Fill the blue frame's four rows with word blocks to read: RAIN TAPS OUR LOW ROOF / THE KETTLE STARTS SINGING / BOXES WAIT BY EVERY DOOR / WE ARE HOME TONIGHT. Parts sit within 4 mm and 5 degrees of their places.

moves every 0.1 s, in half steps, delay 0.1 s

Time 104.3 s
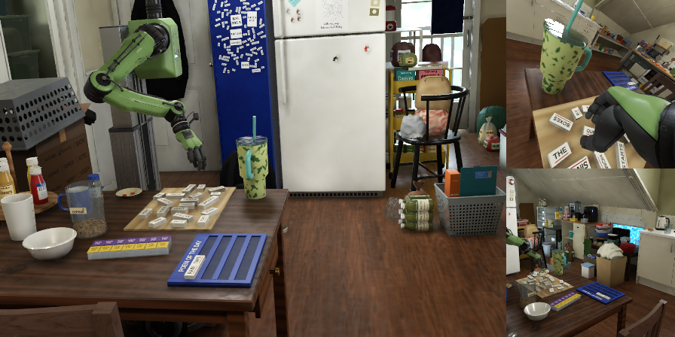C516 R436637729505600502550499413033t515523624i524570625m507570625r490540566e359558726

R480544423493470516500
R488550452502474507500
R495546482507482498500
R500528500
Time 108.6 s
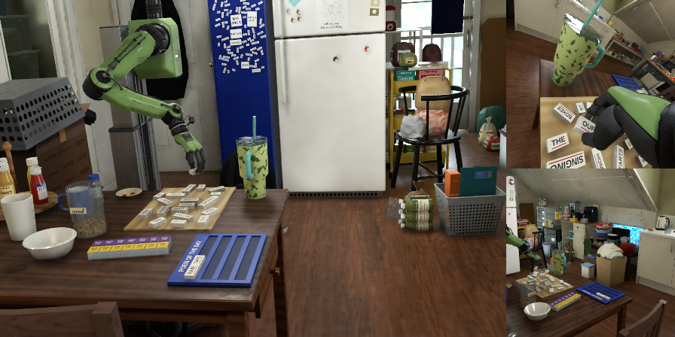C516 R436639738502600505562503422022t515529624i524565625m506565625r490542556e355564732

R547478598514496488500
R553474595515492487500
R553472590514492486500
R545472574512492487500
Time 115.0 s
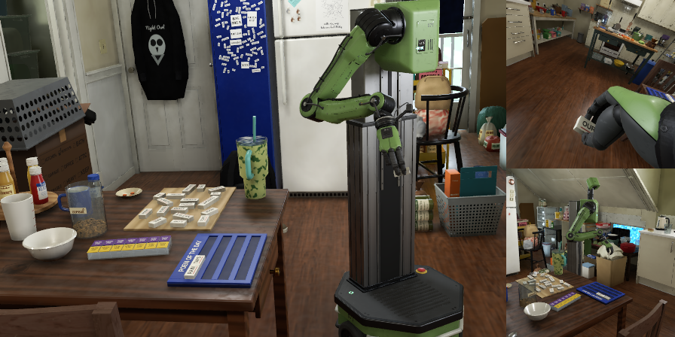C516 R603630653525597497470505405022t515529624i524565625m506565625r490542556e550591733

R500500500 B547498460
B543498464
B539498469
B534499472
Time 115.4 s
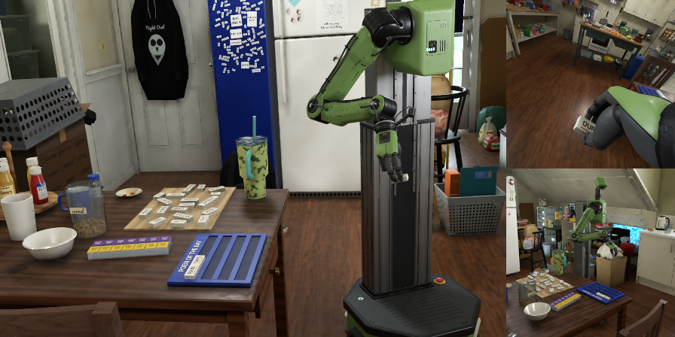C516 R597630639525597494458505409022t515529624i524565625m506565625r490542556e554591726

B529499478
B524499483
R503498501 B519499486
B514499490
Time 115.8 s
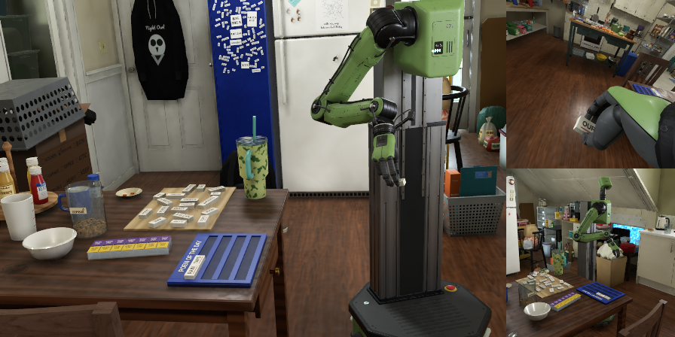C516 R594630632524597493452505412022t515529624i524565625m506565625r490542556e556591722

B509500494
hold
hold
hold
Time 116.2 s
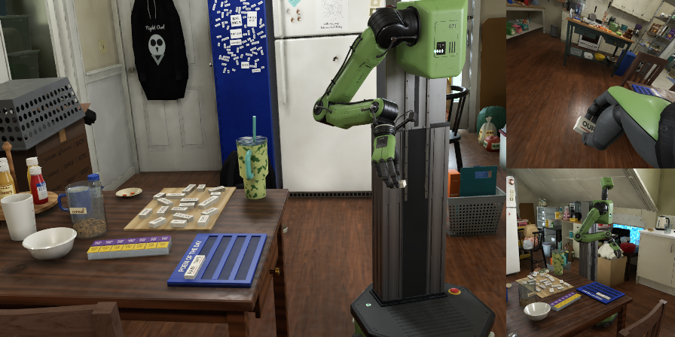C516 R593630628524597492451505413022t515529624i524565625m506565625r490542556e558592719

hold
hold
R499500498
hold
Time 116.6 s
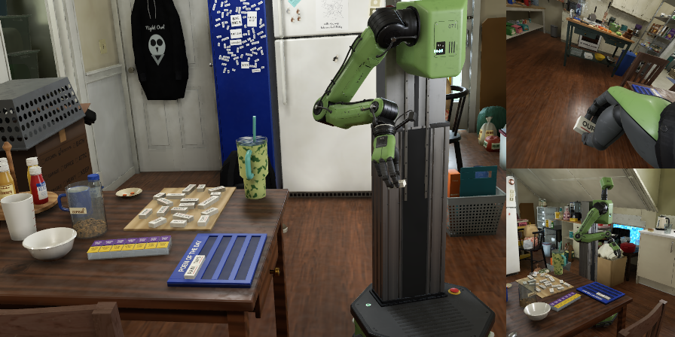C516 R593630628524597492451505413022t515529624i524565625m506565625r490542556e557592719

hold
hold
hold
B505500496
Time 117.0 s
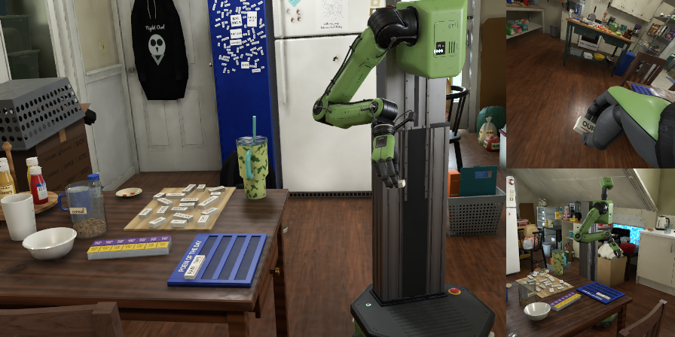C516 R593630628524597492451505413022t515529624i524565625m506565625r490542556e557592719

B513500488
B525500478
B535499470
R500502496 B545499462
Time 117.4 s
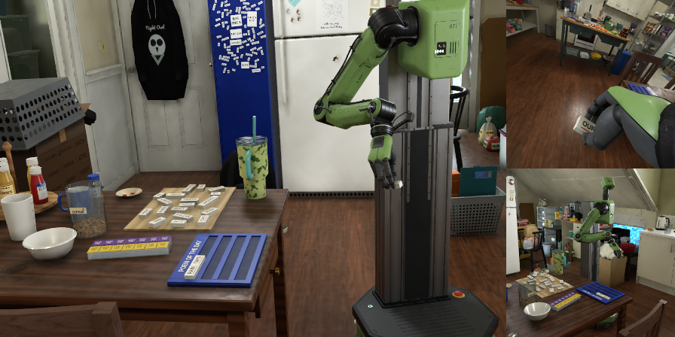C516 R589630625523597490446505416022t515529624i524565625m506565625r490542556e558592718

B553498455
B560498448
B566497440
B570496436
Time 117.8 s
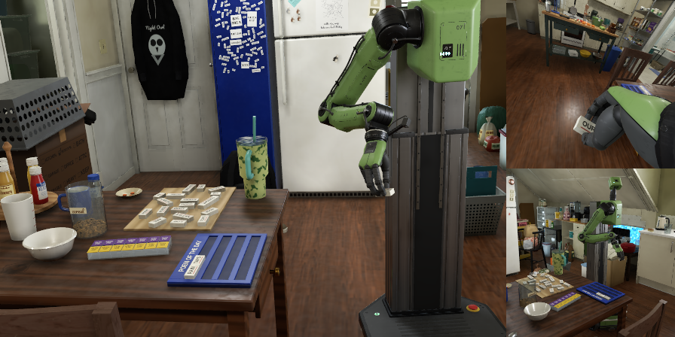C516 R579630610522597487435505424022t515529624i524565625m506565625r490542556e561591707

B571496433
B570496434
B569496436
B566496438
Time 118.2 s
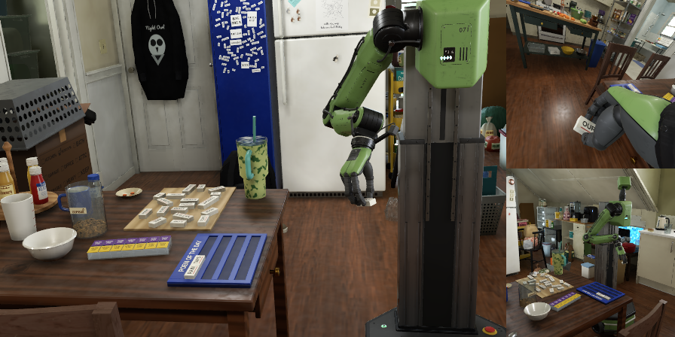C516 R562630594519597484422505438022t515529624i524565625m506565625r490542556e562591694

R499500502 B562497443
B555497450
B547498457
B537498465
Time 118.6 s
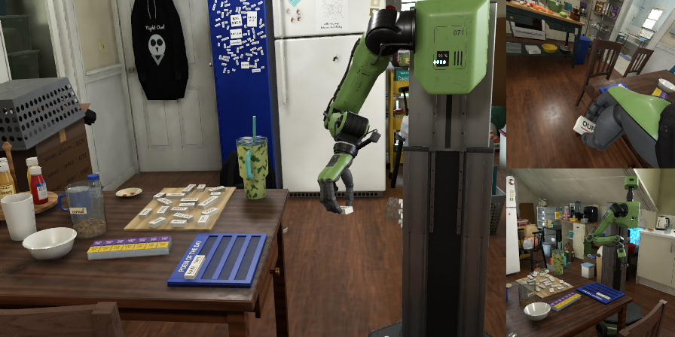C516 R545630584516597481413505451022t515529624i524565625m506565625r490542556e562591681

B527499475
R502498501 B516499486
R503498499
hold
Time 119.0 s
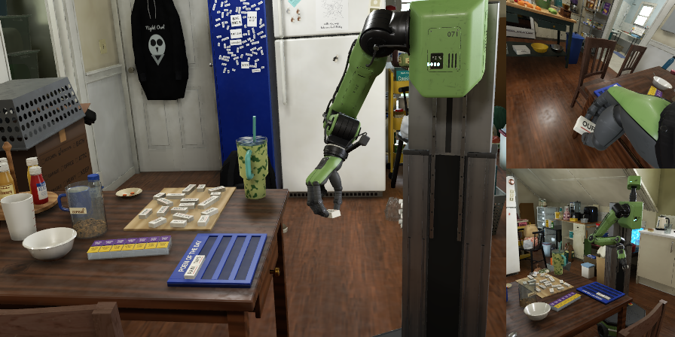C516 R538630580515597480410505456022t515529624i524565625m506565625r490542556e561591675

hold
hold
hold
hold
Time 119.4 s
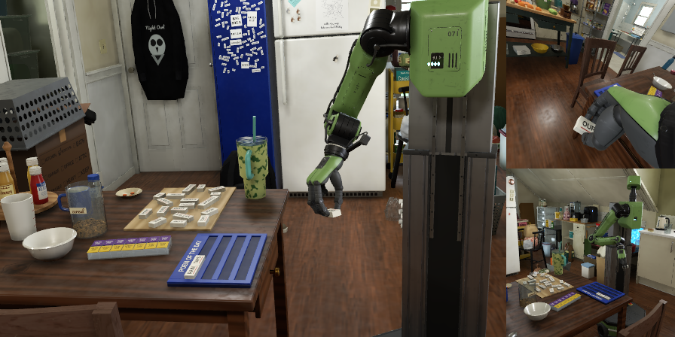C516 R539630580515597480410505456022t515529624i524565625m506565625r490542556e561592675

hold
hold
R479512498504504502500t502512497i499492498r500501500 B500500500
R454528494507508504500
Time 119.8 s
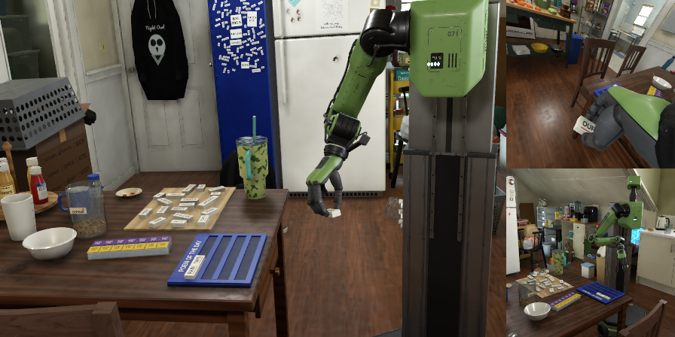C516 R539630580515597480410505456022t515529624i524565625m506565625r490542556e561592675

R425540493510512507500
R408542496512516508500
R397538499513518509500
R394532500512520511500
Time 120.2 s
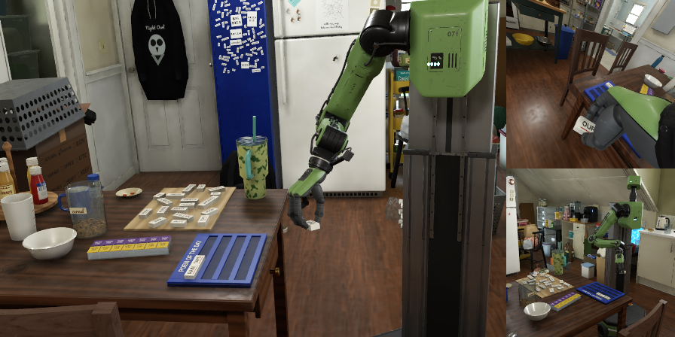C516 R523638580509599486406504465022t515528624i524564625m506565625r490543556e554592670

R393526504511520510500
R391522507511522510500
R388516513511522510500
R389512515508522511500
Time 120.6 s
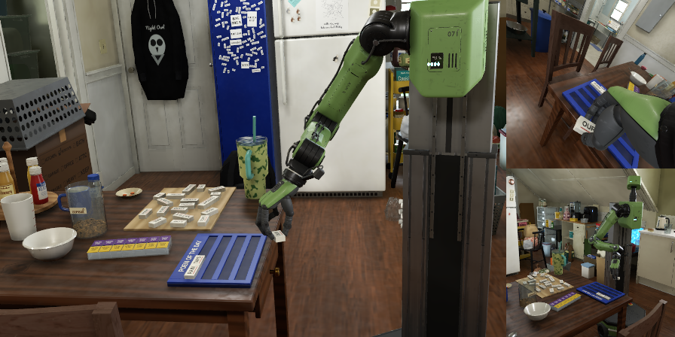C516 R501644580501600493402500480022t515528624i524564625m506565625r490543556e545592662

R390508518506522510500
R390504522506524510500
R392502528506524510500
R392500531504526509500
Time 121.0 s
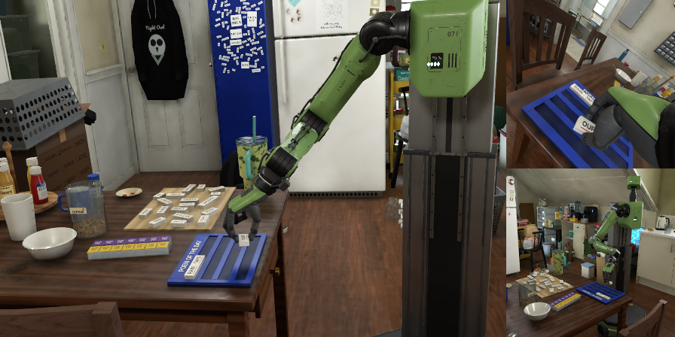C516 R478646584494600499400494496022t515528624i524564625m506565625r490543556e536590655

R394504536504526506500
R400508539504524506500
R420518538501520503500
R444524530499514502500
